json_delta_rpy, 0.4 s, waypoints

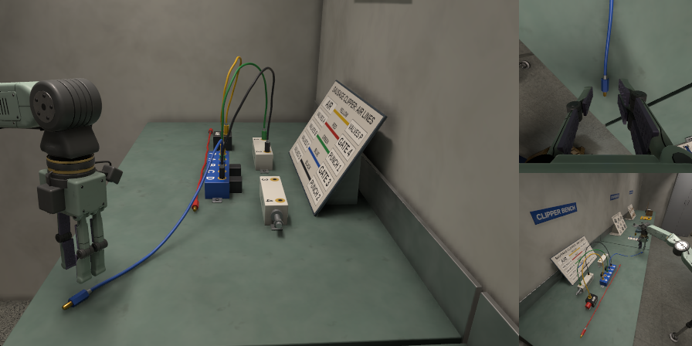R 705 -501 70, -5 -7 -100, 82 -57 0, 40. Base. Camera 934 -1074 452, 8 92 -38, 100 -8 2

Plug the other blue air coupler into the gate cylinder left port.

{"arm": {"position": {"x": -0.1, "y": 0.3, "z": -49.9}, "rotation": {"roll": 0.0, "pitch": 0.0, "yaw": -0.5}, "grip": 0.25}, "base": {"forward": 0.1, "left": 0.0, "turn_left": 0.0}}
